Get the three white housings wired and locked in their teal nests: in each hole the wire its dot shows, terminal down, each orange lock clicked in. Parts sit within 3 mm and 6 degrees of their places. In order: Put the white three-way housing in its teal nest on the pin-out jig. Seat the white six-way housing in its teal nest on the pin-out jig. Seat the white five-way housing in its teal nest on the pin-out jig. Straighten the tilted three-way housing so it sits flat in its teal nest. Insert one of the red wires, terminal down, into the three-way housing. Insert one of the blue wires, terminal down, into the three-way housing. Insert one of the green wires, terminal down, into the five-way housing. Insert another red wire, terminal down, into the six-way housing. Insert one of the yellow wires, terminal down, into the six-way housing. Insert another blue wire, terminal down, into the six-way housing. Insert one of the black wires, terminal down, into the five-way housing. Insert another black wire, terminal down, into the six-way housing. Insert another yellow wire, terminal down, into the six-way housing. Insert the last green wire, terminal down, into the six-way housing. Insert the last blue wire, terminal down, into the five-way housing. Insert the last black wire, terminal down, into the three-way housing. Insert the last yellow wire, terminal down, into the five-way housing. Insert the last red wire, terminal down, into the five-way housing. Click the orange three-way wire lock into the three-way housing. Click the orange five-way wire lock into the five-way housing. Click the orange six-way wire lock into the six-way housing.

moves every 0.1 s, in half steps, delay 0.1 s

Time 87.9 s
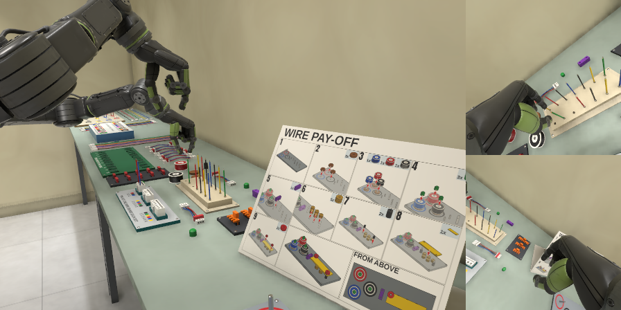C515 R469529460500600500590500543020t515522624i515571625m507544574r490540566l479540559e438507378 L462577557503600500409503458007t515469624i515438626m506456574r490460566l478461560e365543569

L503540501
L497532499e497510499
L497516499
hold
hold
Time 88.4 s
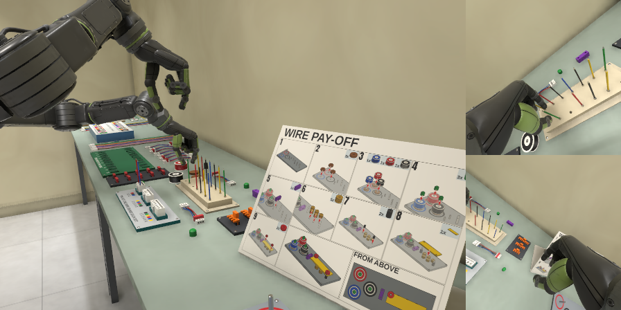C515 R469529460500600500590500543020t515522624i515571625m507544574r490540566l479540559e438506378 L462585557504600500409503458007t515469624i515438626m506456574r490460566l478461560e364545569

L497498499
Lt500495500i501506500
hold
Li501507500
Lt500496500i501507500
Lt500496500i501506499
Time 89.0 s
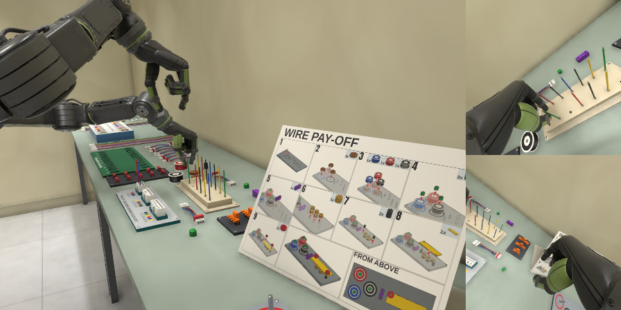C515 R469529460500600500590500543020t515522624i515571625m507544574r490540566l479540559e438506378 L462585557504600500409503458000t515464624i516445626m506456574r490460566l478461560e364545569

Lt500496500
Lt500498499i500504499
Lt500497499m500500498r500500498l501500499
Lm500500497l501500498
Lr500500498
